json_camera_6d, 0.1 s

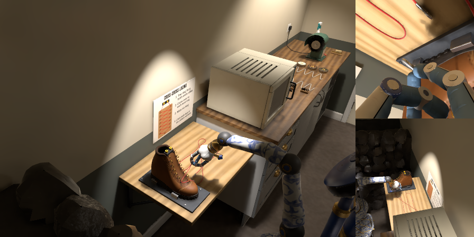R 89 237 1709, -57 54 61, -40 47 -79, 12, tips 0 28 101, 4 4 146, -7 3 146. Base. Camera 2038, 5 -84 -54
{"arm": {"position": [0.089, 0.237, 1.709], "rotation": [0.714, 0.699, 0.051, -0.401, 0.468, -0.788], "gripper": 0.012, "thumb": [0.000, 0.028, 0.101], "index": [0.004, 0.004, 0.146], "middle": [-0.007, 0.003, 0.146]}, "base": [0.000, 0.000, 0.000]}

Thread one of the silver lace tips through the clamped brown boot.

{"arm": {"position": [0.089, 0.237, 1.710], "rotation": [0.662, 0.747, -0.068, -0.495, 0.368, -0.787], "gripper": 0.000, "thumb": [0.000, 0.028, 0.102], "index": [-0.004, 0.002, 0.142], "middle": [0.001, 0.002, 0.141]}, "base": [0.000, 0.000, 0.000]}
